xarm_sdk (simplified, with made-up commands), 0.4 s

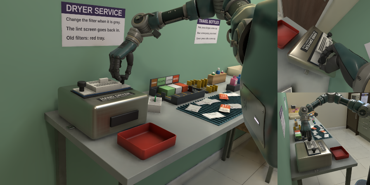R 443 -464 155, -2 0 -100, 61 79 -1, 20, tips 15 26 124, 24 63 125, 7 60 125, -10 40 63, -21 39 57. Base. Camera 221 382 372, 17 -94 -30, -98 -20 8
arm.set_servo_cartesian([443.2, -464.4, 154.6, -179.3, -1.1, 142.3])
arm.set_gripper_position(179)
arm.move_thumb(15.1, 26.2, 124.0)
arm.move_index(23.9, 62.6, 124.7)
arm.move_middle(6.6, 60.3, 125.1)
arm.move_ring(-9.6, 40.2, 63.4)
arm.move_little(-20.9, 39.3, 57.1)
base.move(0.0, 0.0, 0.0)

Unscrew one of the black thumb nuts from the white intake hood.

arm.set_servo_cartesian([442.8, -464.1, 154.8, -179.8, -1.4, 164.8])
arm.set_gripper_position(47)
arm.move_thumb(16.1, 40.1, 120.5)
arm.move_index(22.3, 55.1, 122.5)
arm.move_middle(5.7, 52.2, 121.9)
arm.move_ring(-9.6, 40.2, 58.7)
arm.move_little(-20.4, 39.8, 54.4)
base.move(-0.1, 0.0, 0.0)
